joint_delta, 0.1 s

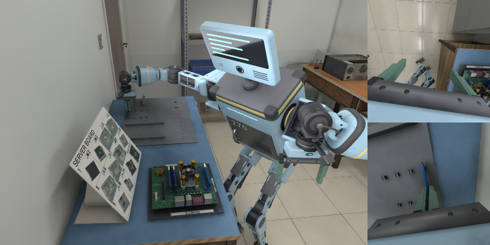R joints 112 93 -78 71 -90 92 -77, 357 -732 53, -1 -1 -100, 82 -58 0, 5. L joints 151 75 -88 118 113 -113 93, 380 379 225, -1 0 -100, 71 -71 -1, 110. Torso joints 336. Base. Camera 1036 612 751, -57 -67 -48, -76 65 -1

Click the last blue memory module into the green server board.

R507499517500491523501495
